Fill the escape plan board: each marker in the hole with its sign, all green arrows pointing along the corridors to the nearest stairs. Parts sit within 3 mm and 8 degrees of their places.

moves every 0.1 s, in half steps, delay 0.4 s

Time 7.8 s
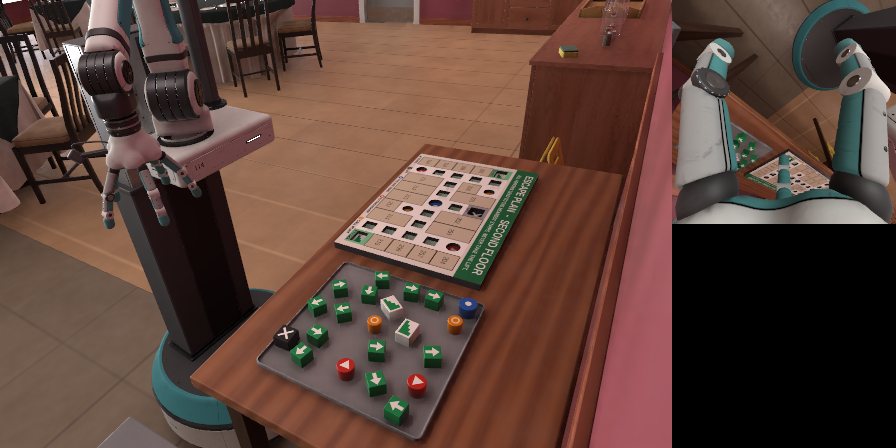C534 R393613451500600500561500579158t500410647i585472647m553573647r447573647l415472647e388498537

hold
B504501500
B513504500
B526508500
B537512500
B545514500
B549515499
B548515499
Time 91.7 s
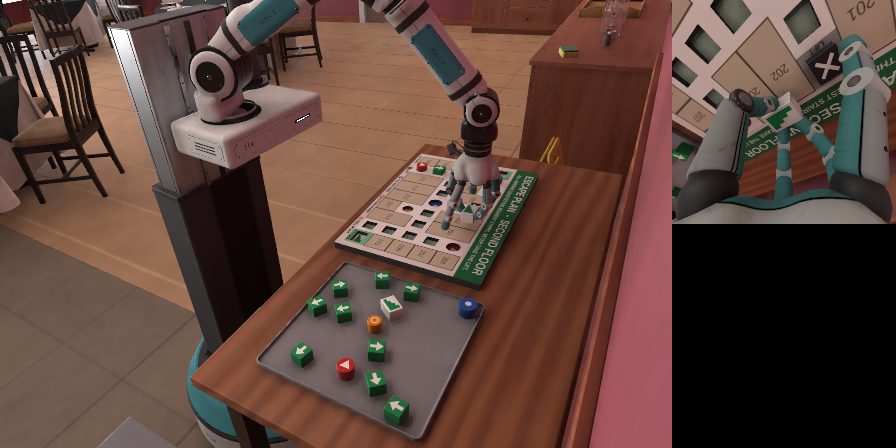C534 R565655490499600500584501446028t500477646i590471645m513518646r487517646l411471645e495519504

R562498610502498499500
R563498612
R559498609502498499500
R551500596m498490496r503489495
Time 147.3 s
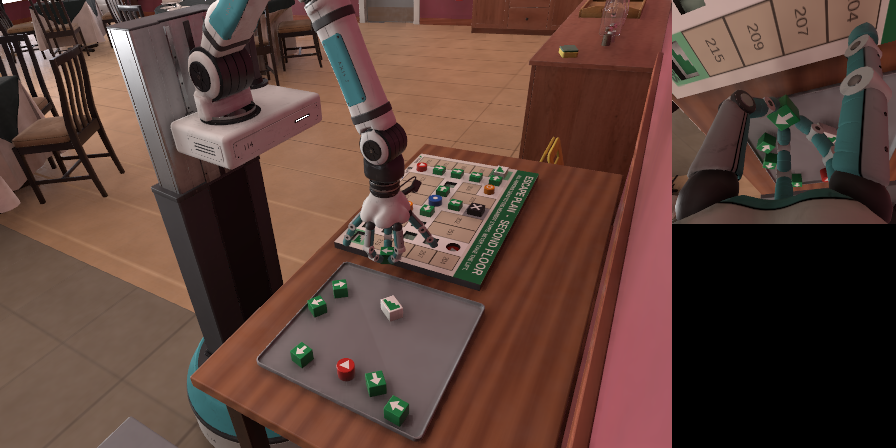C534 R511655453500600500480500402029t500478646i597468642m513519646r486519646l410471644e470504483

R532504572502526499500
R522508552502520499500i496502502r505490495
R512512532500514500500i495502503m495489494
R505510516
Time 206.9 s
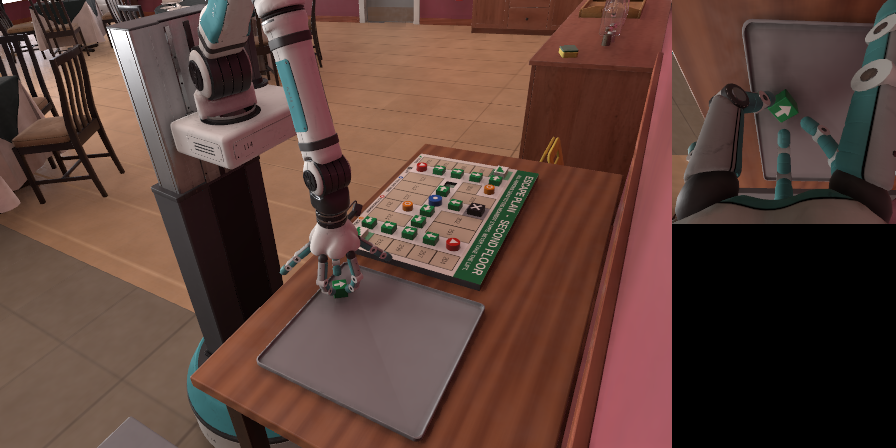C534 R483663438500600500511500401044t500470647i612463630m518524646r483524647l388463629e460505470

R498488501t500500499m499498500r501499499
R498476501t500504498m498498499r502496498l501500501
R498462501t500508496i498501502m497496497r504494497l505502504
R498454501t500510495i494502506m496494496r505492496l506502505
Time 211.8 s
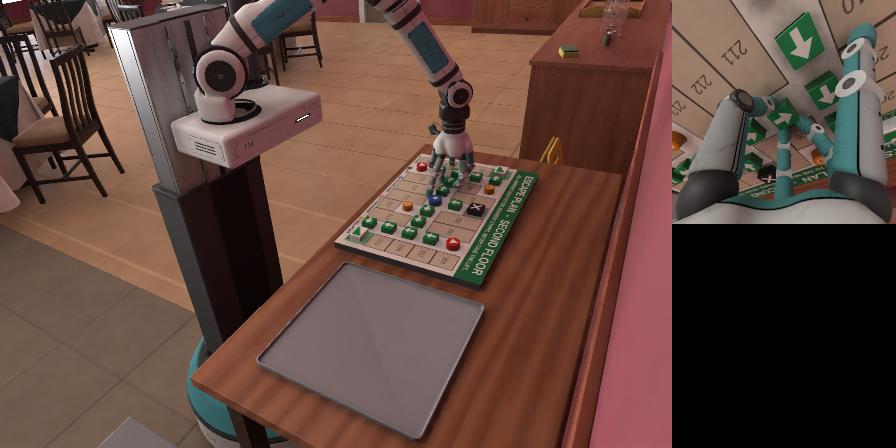C534 R562664542500600500586499449028t500477646i598468642m513518646r487517647l410471645e498523531

hold
Rt500499500m501500500r499500500
Rt500499500i499500501m501500500r499500500
R498496501t500497500m503502500r497502500
R498482501t500493500i505498497m505506500r494507500l492498496
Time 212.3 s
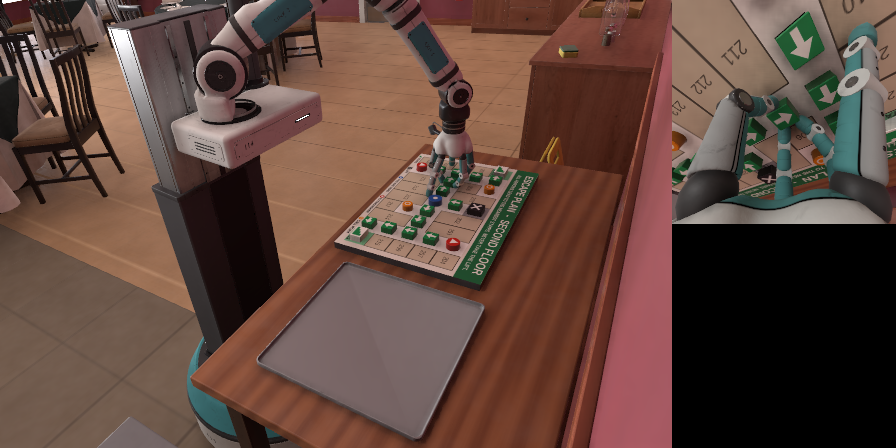C534 R562664541501600500586499449030t500476647i598469642m513519646r487518647l410471645e498523531

R497464499t500490500i508497494m507509500r492509500l487496492
R492442498t500490500i509497493m507510501r493510500l487496492
R486426497i506498495m504506501l487496491
R479412496i504499497m502503500l491497493
R472406496i504499497r499501500l492497493
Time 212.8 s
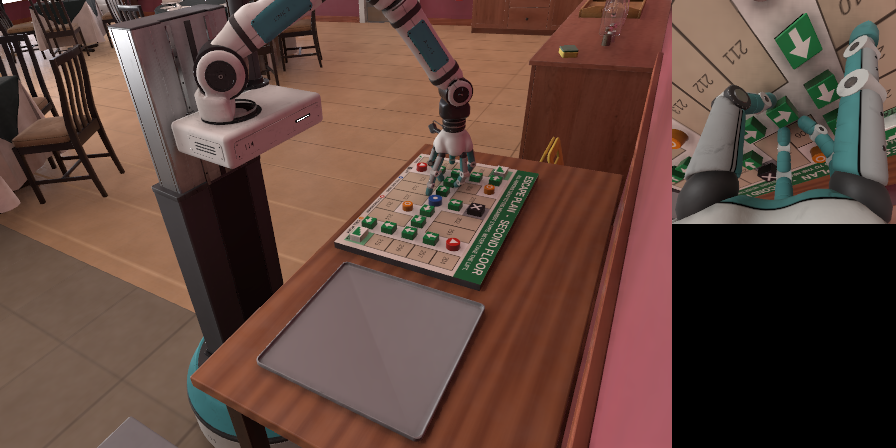C534 R562662542501600500586499449042t500470647i600468640m517523646r483523647l406470643e497522531

R467410496
R467422496i504499497
R474442495i504499496
R482462497i504499496l499500499
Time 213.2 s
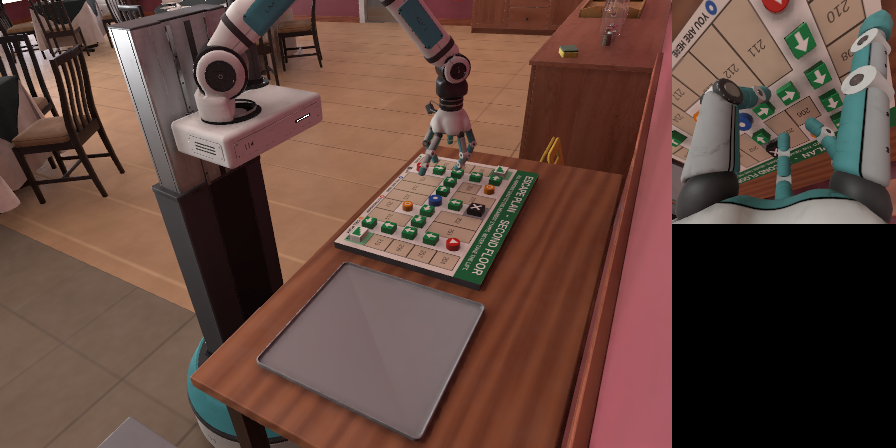C534 R559646541501600500586499450059t500462647i605466636m522530647r478531647l392465633e490512530

R490480499i504498496
hold
hold
hold
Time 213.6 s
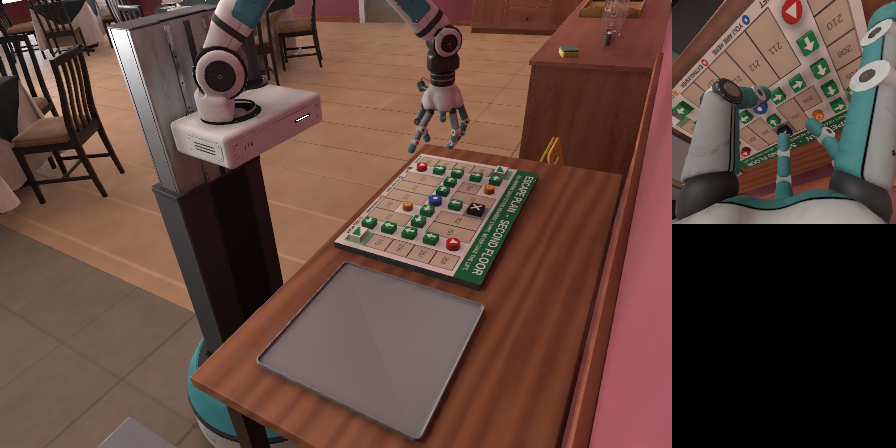C534 R554632540501600500586499450060t500462647i609465633m522530646r478531647l388464630e479501528

hold
hold
hold
hold
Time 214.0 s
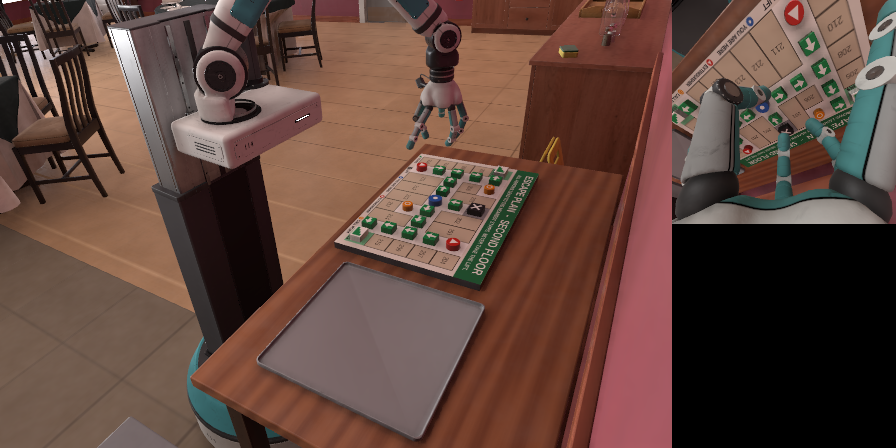C534 R553630540501600500586499450060t500462647i613463629m522530646r478531647l388464629e477499528

hold
hold
hold
hold
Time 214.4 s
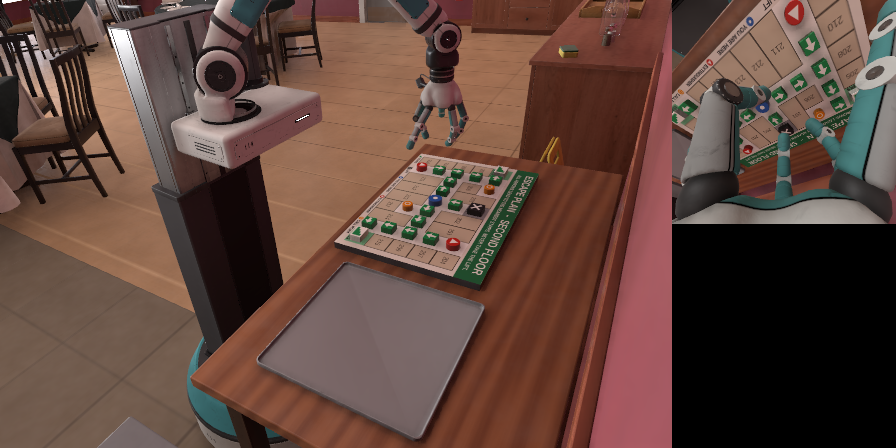C534 R553630540501600500586499450060t500462647i613463629m522530646r478531647l388464629e477499528

hold
hold
hold
hold
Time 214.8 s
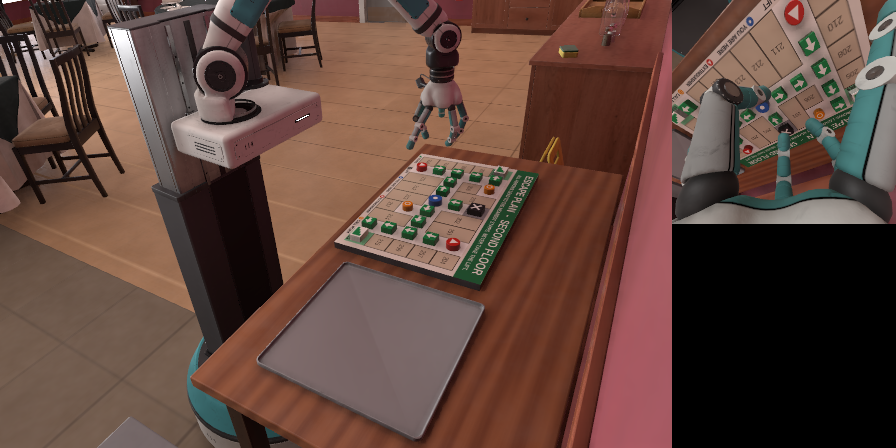C534 R553630540501600500586499449060t500462647i613463629m522530646r478531647l388464629e477500528

done
